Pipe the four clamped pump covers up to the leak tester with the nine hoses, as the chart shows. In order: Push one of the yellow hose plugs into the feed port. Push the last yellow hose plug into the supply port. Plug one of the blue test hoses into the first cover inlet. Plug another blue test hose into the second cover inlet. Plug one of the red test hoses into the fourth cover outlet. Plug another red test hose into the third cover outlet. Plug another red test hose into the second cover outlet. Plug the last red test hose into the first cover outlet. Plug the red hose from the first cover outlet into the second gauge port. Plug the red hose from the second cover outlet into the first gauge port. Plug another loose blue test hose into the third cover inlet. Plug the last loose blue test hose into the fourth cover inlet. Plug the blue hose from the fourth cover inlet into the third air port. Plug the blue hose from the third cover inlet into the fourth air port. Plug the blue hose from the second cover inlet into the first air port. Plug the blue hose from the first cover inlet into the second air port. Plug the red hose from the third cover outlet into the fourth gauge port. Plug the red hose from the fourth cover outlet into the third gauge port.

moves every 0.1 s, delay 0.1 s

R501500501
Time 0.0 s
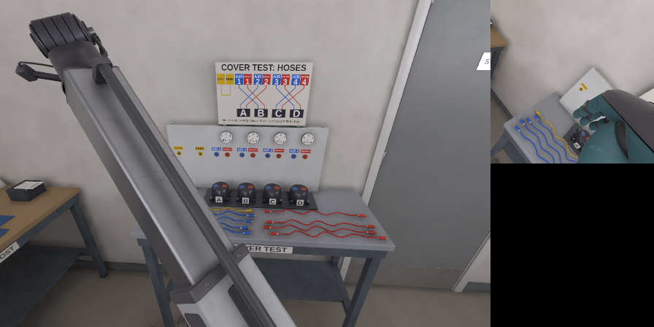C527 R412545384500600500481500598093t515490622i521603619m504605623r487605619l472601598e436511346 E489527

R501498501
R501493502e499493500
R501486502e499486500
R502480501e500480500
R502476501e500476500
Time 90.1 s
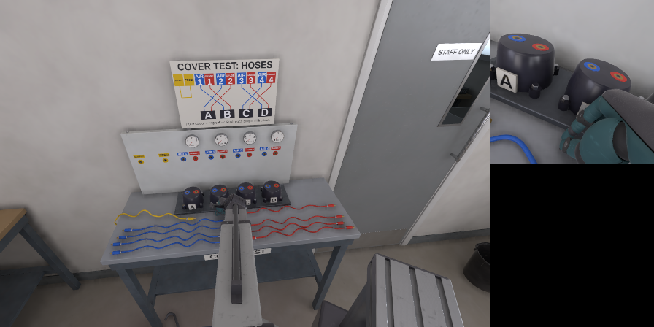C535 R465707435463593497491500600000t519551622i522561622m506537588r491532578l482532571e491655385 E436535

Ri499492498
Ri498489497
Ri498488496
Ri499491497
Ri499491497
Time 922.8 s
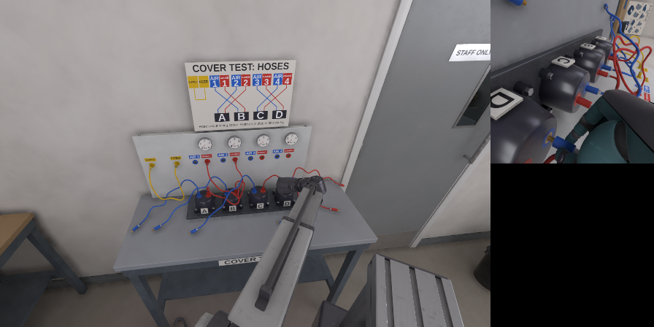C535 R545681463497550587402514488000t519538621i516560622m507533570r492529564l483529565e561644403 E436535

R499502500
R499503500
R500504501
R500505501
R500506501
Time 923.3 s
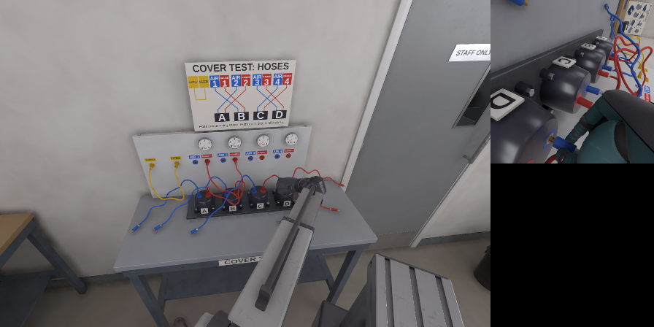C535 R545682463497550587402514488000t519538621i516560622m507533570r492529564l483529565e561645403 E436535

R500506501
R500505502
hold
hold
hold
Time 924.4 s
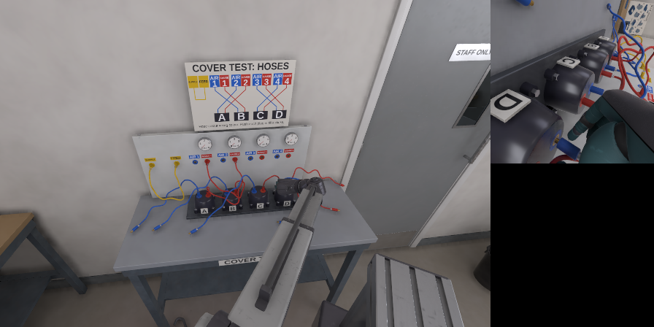C535 R545683463497550586402514488015t514523622i515569623m506536587r492531577l482531569e562647403 E436535

Rt501504500
R499498500t501506500
hold
Rt501504500
R499498498
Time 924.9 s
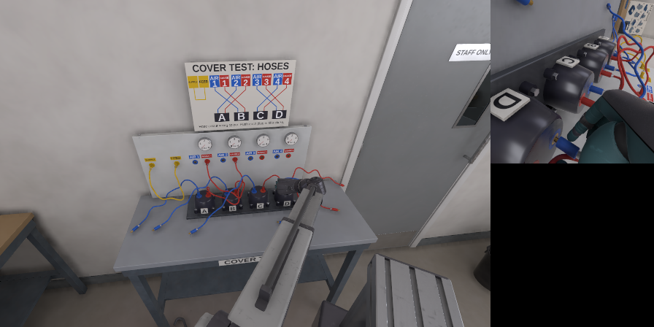C535 R545683464497550586402514488011t514526622i515567623m506536587r492532578l482532570e562646403 E436535

R499497495
R500496490t501502499
R501494485
R501493483
R501493483t500499500
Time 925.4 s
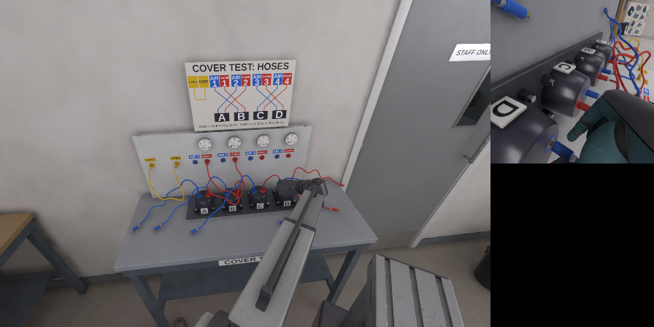C535 R546681459497550587402514488008t515529622i515567623m506536587r492532578l482532570e562645400 E436535

R501495487
R500497493
hold
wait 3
Rt506498501i506501501m500499506r499500507l502497503
Rm499507512r498506513l501499504
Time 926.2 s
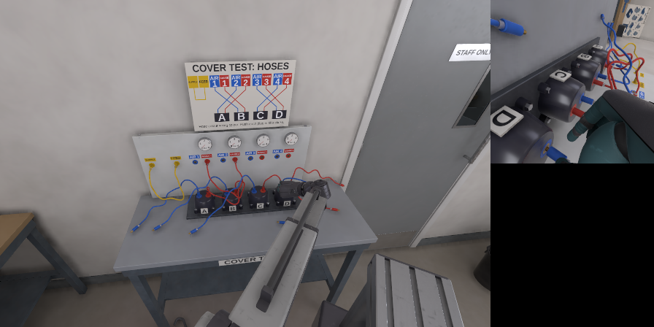C535 R546680455497550586402514488009t515528622i515567623m506536587r492532578l482532570e562643395 E436535

Rm499513515r498510515l497507513
Rt502500500m499514515r498512515l496508513
Rm499516513r499514514l496509513
Rm499516511r499515512l498507509
Rm500514509r498516511l500506507
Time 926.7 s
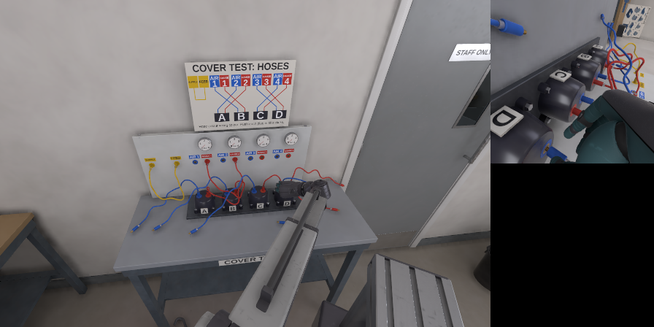C535 R546680455497550586402514488018t521526622i521568623m505550606r489544599l479538585e562643395 E436535

Rm500510507r500513508l500505506
Rm500507506r500509506l500504505
Rm500506505r500507505l500504505
Rm500506505r500505505l499504505
Rm500506504r500505504l499504504
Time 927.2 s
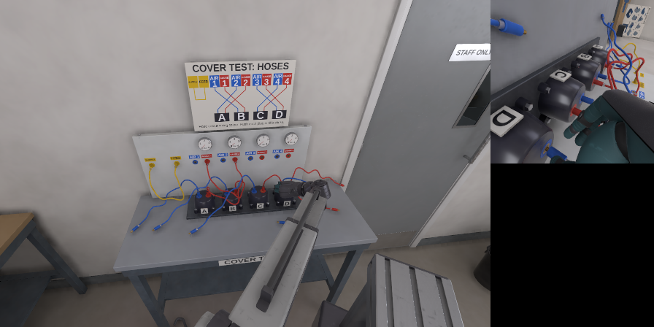C535 R546680455497550586402514488026t521527622i521568623m504567618r488563612l479546595e562643395 E436535

Rm500505503r500506504l499504504
R499497503495499501500r499506504l500505504
R498495507490498502500r499506503l500505504
R498493510487498502500r499505502l499505503
R498492510486498502500r500503501l499505503
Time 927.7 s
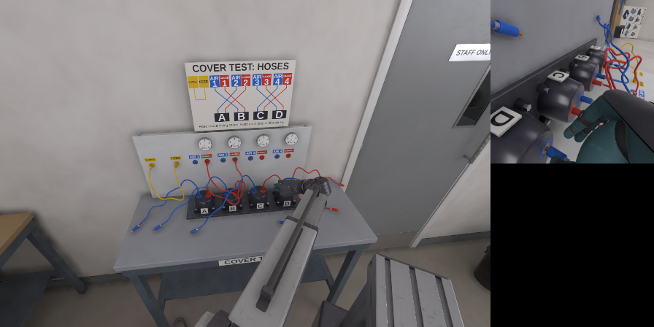C535 R546679456495556583402512486030t521527622i521568623m504574622r487572618l478553601e563641399 E436535

R499493510485499502500l499505503
R499493511485499501500l499505502
R498494510485499501500l499505502
R497494509486500500500l499506502
R498496508488500500500
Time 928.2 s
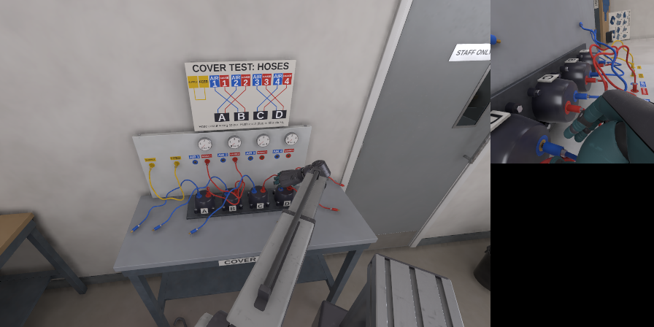C535 R546676461491576565402504481030t521527622i521568623m504574622r487575619l476561605e565633414 E436535

R498498507490500500500l499505501
R498499506491500499500l499506501
R497499505491501499500l499506501
R497499506491501499500l499506501
R497499506491500499500l498508500
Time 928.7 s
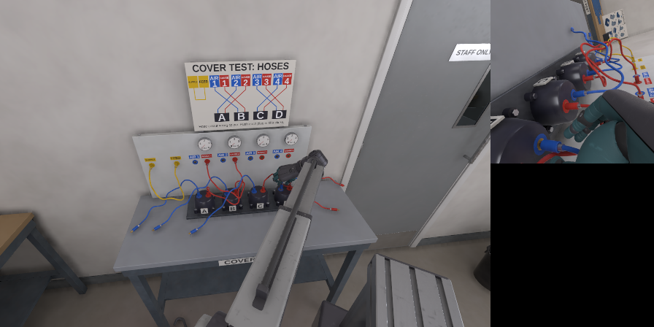C535 R545676464492587549402501481030t521526622i521568623m504574622r487575619l474568608e565629425 E436535

R498500505492500499500
R498500505493501499500
hold
R498499501498500500500
hold
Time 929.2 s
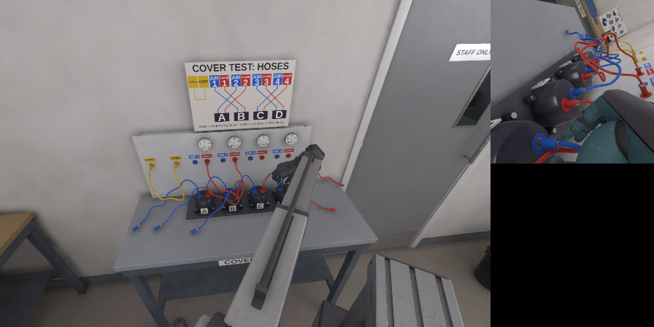C535 R545676466493593537402500482030t521526622i521568623m504574622r487576619l473574608e565627433 E436535

hold
hold
hold
R498500499
hold
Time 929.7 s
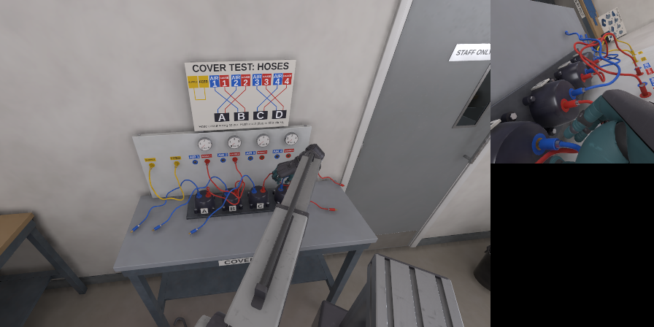C535 R545676466493593537402500482030t521526622i521568623m504574622r487576619l473574608e565627433 E436535

R498500500
hold
hold
hold
Rt500517499i500488498
Rt501518498i500482496
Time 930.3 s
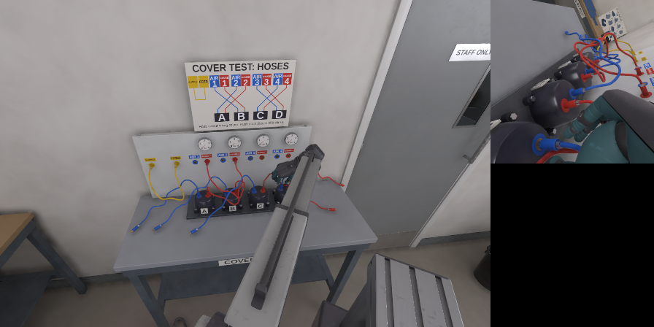C535 R545676466493593537402500482030t521526622i521568623m504574622r487576619l473574608e565627433 E436535

hold
Rt500508498
hold
hold
hold
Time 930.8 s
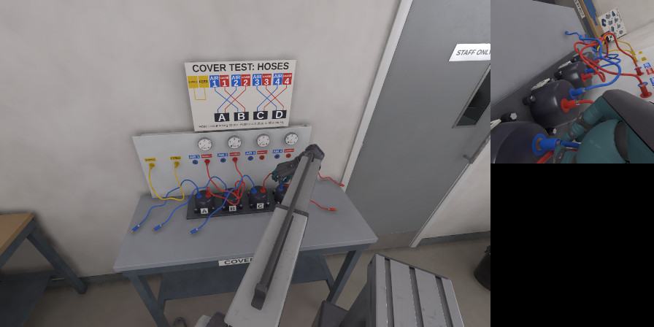C535 R545677466493593537402499482011t522540622i522557622m504574622r487576619l473574608e565628433 E436535

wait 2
R498501499
R498503499
R498505499
R498506499t500506498
R498508500t500510496i499490496
R498510501t501515494i499484494
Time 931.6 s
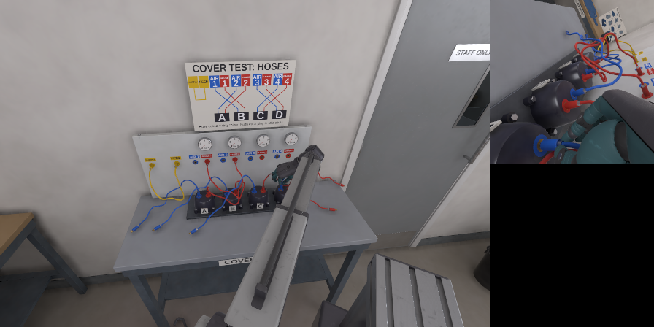C535 R545677466493593537402499482011t522540622i521557622m504574622r487576619l472574608e565628433 E436535

R498511501t501519492i499480491
R499512501t501522489i498479490
R499512501t502527486i498479490
Rt504531482
R499511502
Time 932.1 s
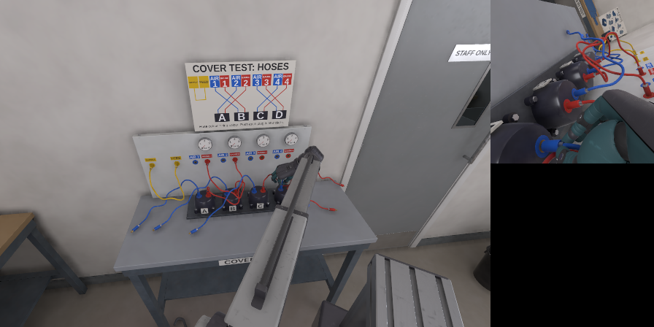C535 R544681463493593537402500481008t520541621i522554620m504574622r487576619l472574608e565632431 E436535

hold
Rt502503499i498495498
Rt503506499i497491497
Rt506493500i499503501
Rt512479499i502510501
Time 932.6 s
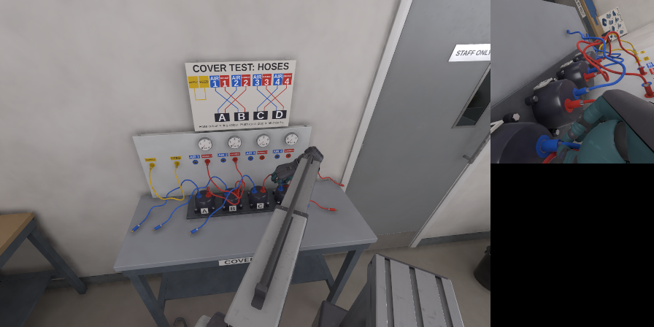C535 R544679466493593537402499482007t519542621i521554620m504574622r487576619l472574608e564630433 E436535

Rt517479497i503510501
Rt520483496i505509501
Rt502490500i505510500
Rt491498504i501506501
Rt486503505i497502501
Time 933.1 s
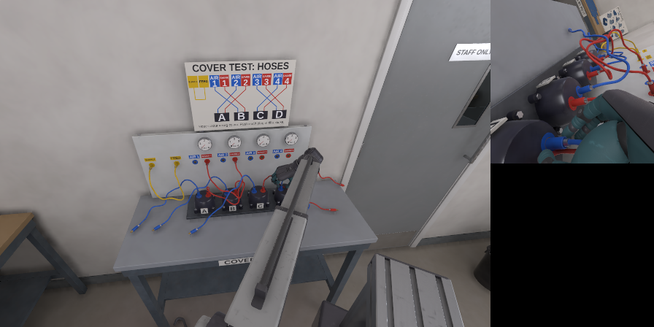C535 R544681466493593537402500482031t537523617i524565622m504574622r487575619l472575608e564632433 E436535

Rt488505503
hold
hold
Ri499499500
hold
